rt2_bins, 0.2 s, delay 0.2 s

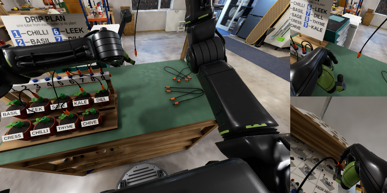R 662 -158 711, 100 3 -2, 2 2 100, 1, tips 18 35 106, 19 57 107, 7 45 62, -10 43 56, -22 42 51. L 545 -29 262, 45 -55 -71, -77 -64 1, 20, tips 17 -23 106, 17 -71 108, 6 -44 74, -10 -40 66, -22 -39 60. Base. Camera 101 -17 491, 65 -14 -74, -21 -98 0

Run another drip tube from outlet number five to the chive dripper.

0 128 127 128 128 128 127 255 127 124 131 127 131 130 128 128 128 128 128 128 128 128 128 128 128 128 128 128 128 202 128 128 128 128 128 128 128 128 128 128 128 128 128 128 128 128 128 128
